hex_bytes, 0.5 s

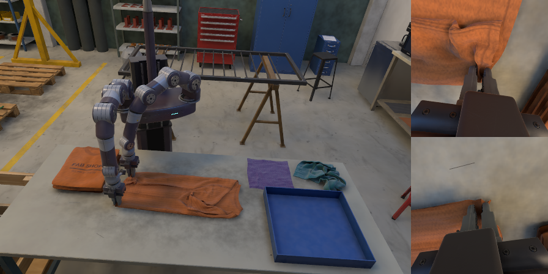R -400 1115 951, 0 100 0, -100 0 9, 12. L -372 1116 1158, 0 100 0, -99 0 10, 13. Base. Camera 1952, 3 58 81, 100 -5 0

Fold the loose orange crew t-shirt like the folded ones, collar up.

7F98498048058077FEEF080284E7FF8068137FBEF7800800800
